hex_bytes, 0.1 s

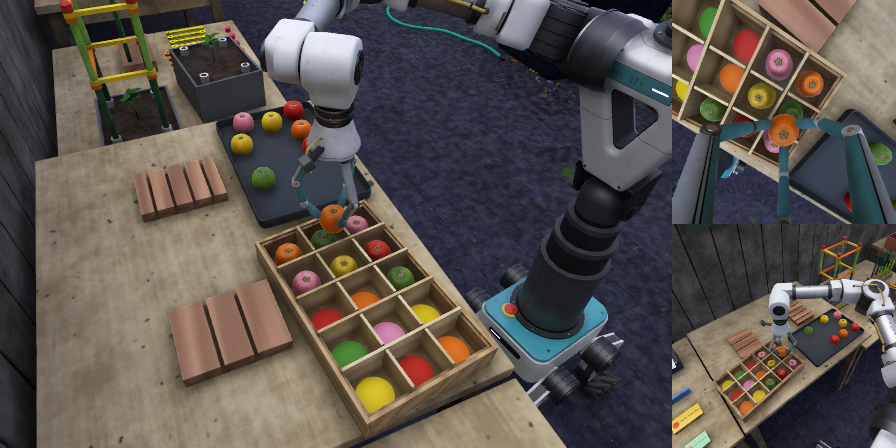R -1 622 640, 0 100 1, -50 -1 86, 41, tips 0 -27 199, 23 14 199, -24 13 199. Base. Camera 736, 0 71 70, 100 -1 0

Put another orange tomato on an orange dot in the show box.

8196CB80D800800800D8A800800800800800800800800800800800800
